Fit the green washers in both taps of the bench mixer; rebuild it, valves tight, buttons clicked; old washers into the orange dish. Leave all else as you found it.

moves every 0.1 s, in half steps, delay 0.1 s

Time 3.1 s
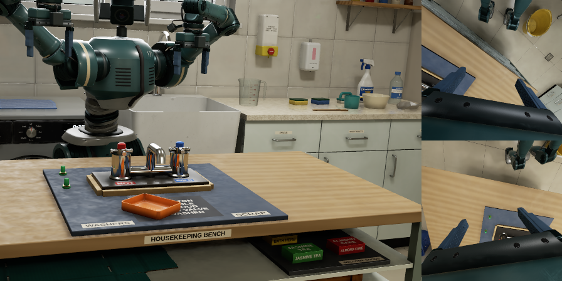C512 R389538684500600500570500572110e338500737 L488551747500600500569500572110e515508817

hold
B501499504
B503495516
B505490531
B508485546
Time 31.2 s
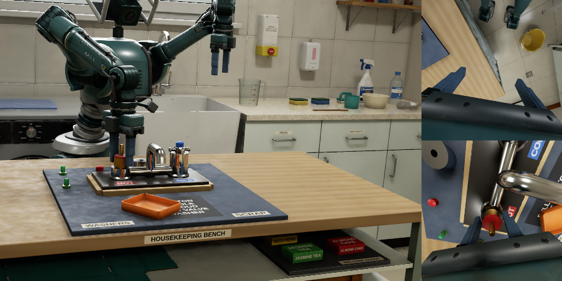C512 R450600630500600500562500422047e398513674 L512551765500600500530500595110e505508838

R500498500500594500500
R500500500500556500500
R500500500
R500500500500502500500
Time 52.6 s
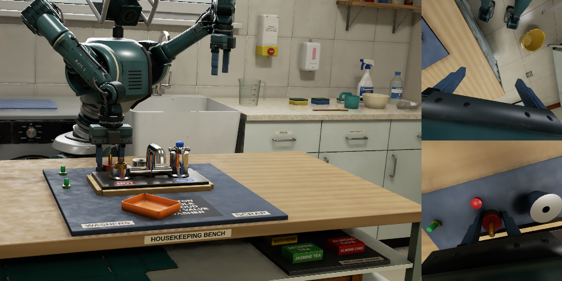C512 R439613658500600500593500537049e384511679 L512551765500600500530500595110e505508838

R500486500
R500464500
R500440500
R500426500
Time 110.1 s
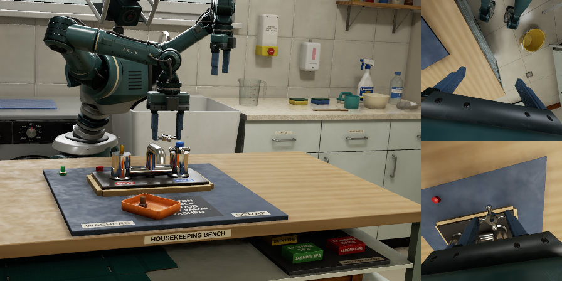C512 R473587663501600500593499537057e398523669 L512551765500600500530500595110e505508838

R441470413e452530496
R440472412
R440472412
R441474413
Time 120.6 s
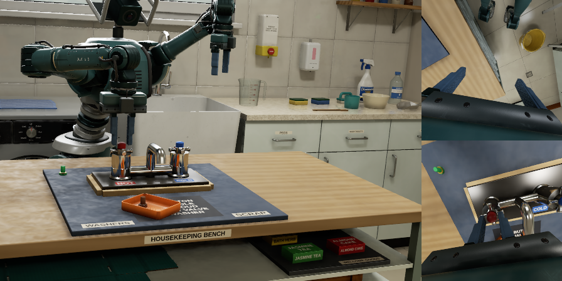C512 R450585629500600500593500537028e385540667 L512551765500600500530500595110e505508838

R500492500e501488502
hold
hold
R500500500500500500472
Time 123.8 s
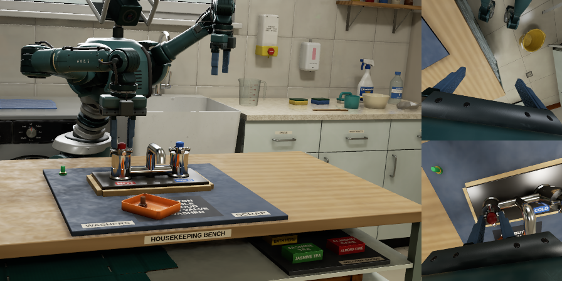C512 R450588629500600500593500537030e385540667 L512551765500600500530500595110e505508838

hold
R500500500500500500470
hold
hold
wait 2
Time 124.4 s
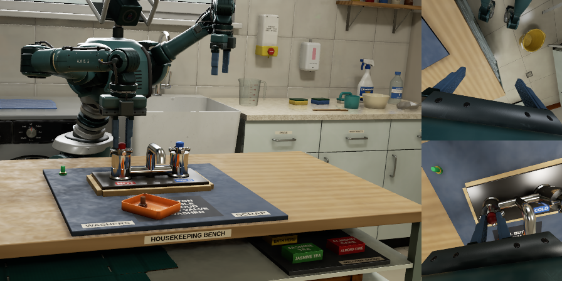C512 R450588629500600500593500537020e385540667 L512551765500600500530500595110e505508838

hold
R500498500
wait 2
R500498500498500501518
hold
R500498500500500500500
hold
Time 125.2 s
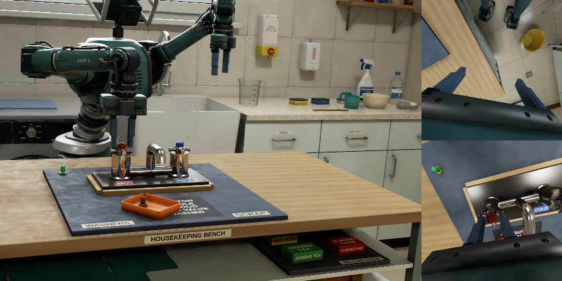C512 R450588629500600500593500537038e385540667 L512551765500600500530500595110e505508838

hold
hold
R500486500e500488503
R501462502e505464506
R516446507e516452507
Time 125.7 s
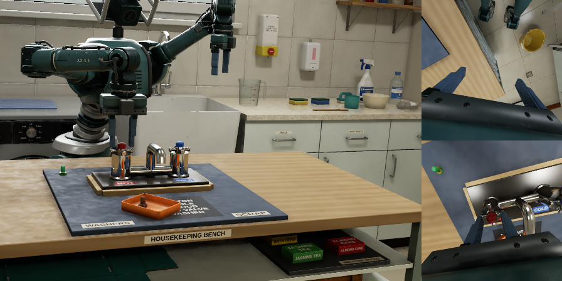C512 R450586629500600500593500537038e385537667 L512551765500600500530500595110e505508838

R543446516e536444506
R566456525e553436507
R584468533
R595480537
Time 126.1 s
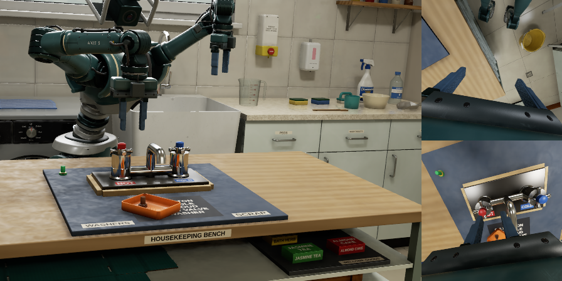C512 R460575633500600500593500537038e396523669 L512551765500600500530500595110e505508838

R598486537
R592492537
R581514533499500498500
R563534525
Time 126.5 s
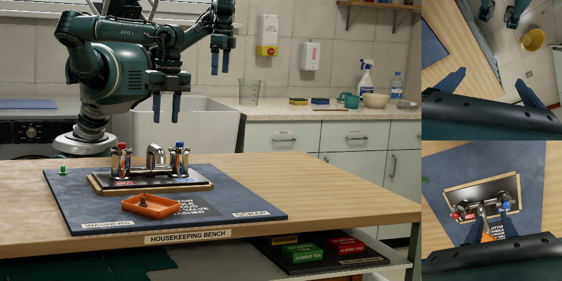C512 R481573642500600500593500537038e414516672 L512551765500600500530500595110e505508838

R533542511
R508538501
R499522498
hold
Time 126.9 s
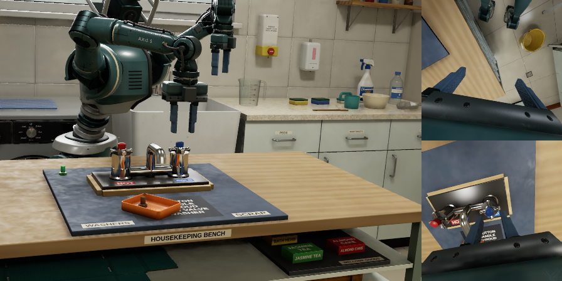C512 R487581644500600500593500537038e418517672 L512551765500600500530500595110e505508838

hold
hold
hold
R496514498
R493526498
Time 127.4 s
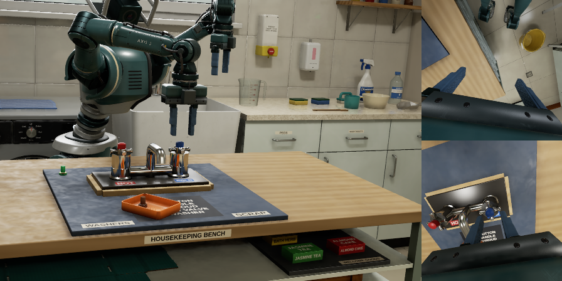C512 R487581644500600500593500537038e417518672 L512551765500600500530500595110e505508838

R493526498
R496520498
R499520498
R500518500
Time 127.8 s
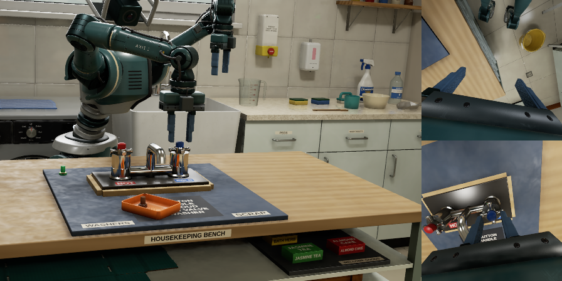C512 R486587644500600500593500537038e417520671 L512551765500600500530500595110e505508838

R500510500
hold
hold
R500500500500500500462
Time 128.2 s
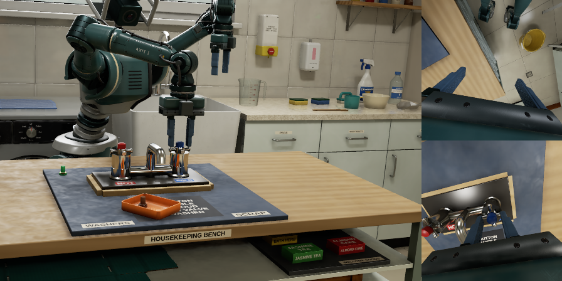C512 R486589644500600500593500537038e417520670 L512551765500600500530500595110e505508838

hold
hold
hold
hold
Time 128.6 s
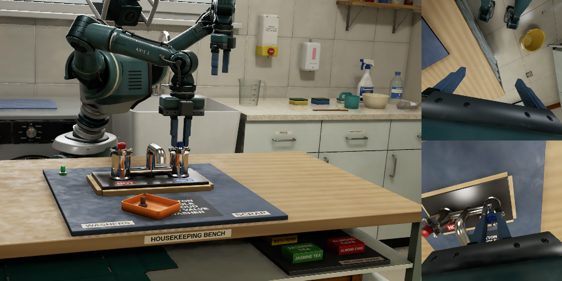C512 R486589644500600500593500537020e417520670 L512551765500600500530500595110e505508838

hold
R500498500
R500490500
R500478500
R500466500
R498462504
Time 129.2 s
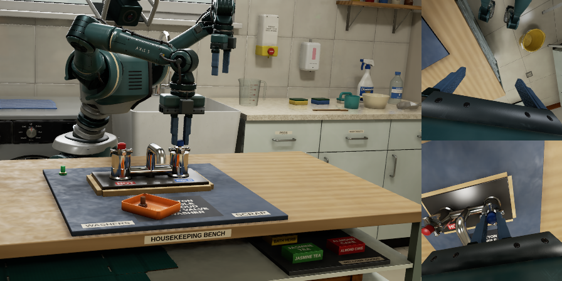C512 R486585644500600500593500537020e416519671 L512551765500600500530500595110e505508838

R494470521
R488474542
R482500565
R479532584
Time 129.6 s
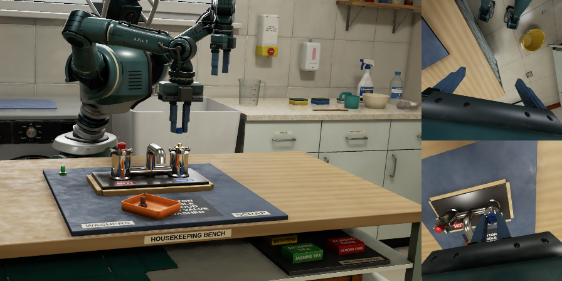C512 R483581653500600499593500537020e411517672 L512551765500600500530500595110e505508838

R477548590501500502500
R476548592
R477550590
R479558584
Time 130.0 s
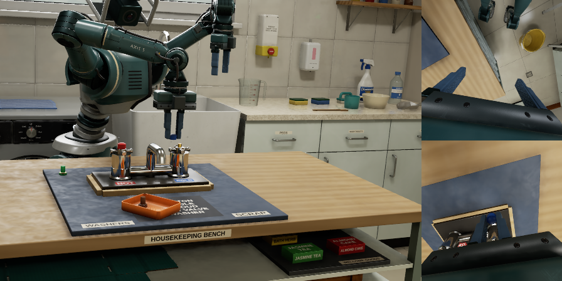C512 R479591672500600499593500538020e406518671 L512551765500600500530500595110e505508838

R485574566
R489584546
R494576524
R497560508
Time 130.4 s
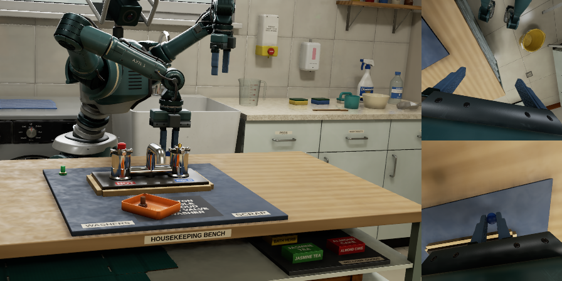C512 R476608683500600500593500538020e410520670 L512551765500600500530500595110e505508838

R498542501
R500528500
R502514499
hold
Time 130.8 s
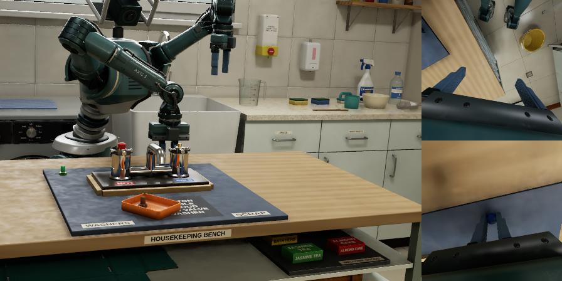C512 R476613683500600500593500538020e412521669 L512551765500600500530500595110e505508838

hold
R502504499500500500540
R502504499500500500540
R502498499500500500540
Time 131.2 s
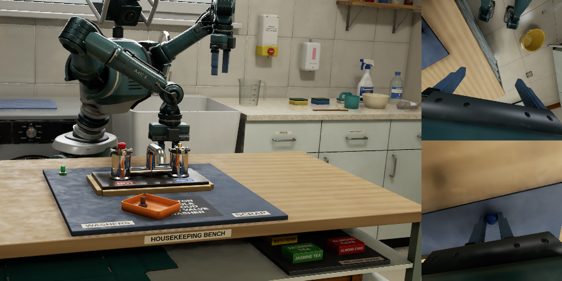C512 R476614683500600500593500538035e412522669 L512551765500600500530500595110e505508838

R502492499500500500539
R502468499
R500442497
R504420480
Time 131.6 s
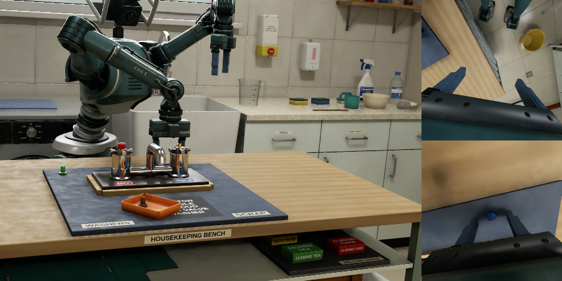C512 R476607683500600500593500538071e409520670 L512551765500600500530500595110e505508838

R510410457
R517420433
R522438415
R524450405
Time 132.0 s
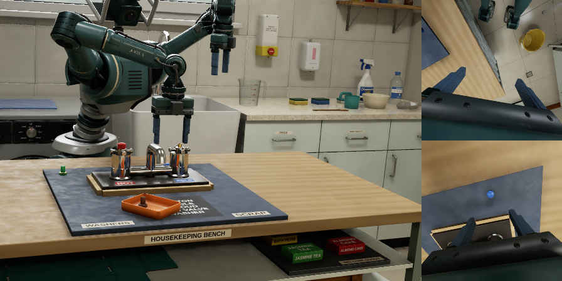C512 R480590669500600500593500538074e406518671 L512551765500600500530500595110e505508838

R525454403
R525460400
R524472405499500498500
R516512436
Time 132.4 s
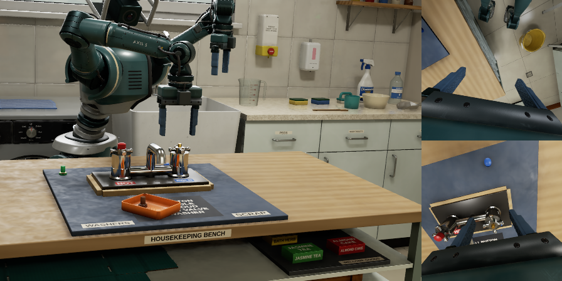C512 R485582648500600501593500538074e414518671 L512551765500600500530500595110e505508838

R510550468
R502554487
R502538496
R500518500
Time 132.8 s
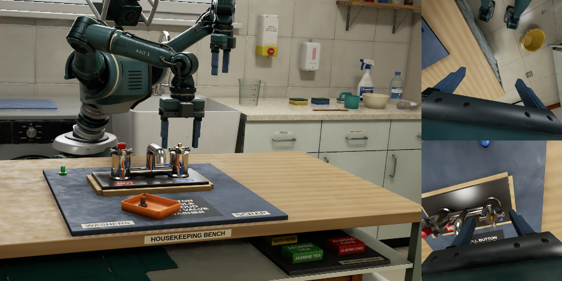C512 R486591644500600500593500537074e417521670 L512551765500600500530500595110e505508838

hold
hold
R500500500500500500460
R500502500500500500460
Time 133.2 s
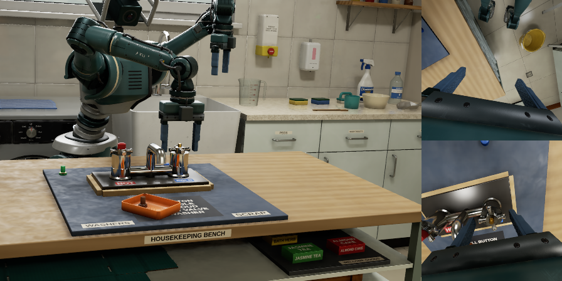C512 R486592644500600500593500537069e417521670 L512551765500600500530500595110e505508838

R500500500500500500460
R500500500500500500460
R500500500500500500490
R500500500500500500490
R500496500500500500490
R500480500
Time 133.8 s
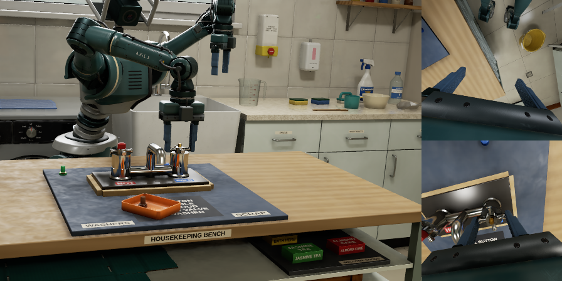C512 R486592644500600500593500537057e417521670 L512551765500600500530500595110e505508838

R498458501
R492444507
R480446514
R454480529
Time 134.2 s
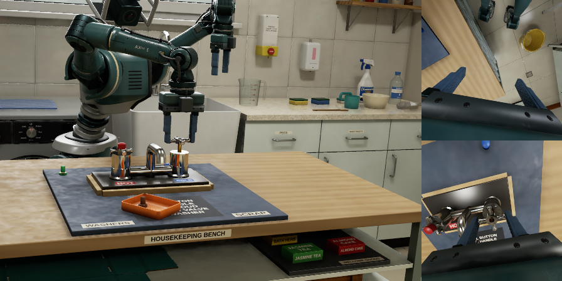C512 R485583645500600500593500538057e413518671 L512551765500600500530500595110e505508838

R428518546
R418540555501500502500
R421544555
R439538542e429588485
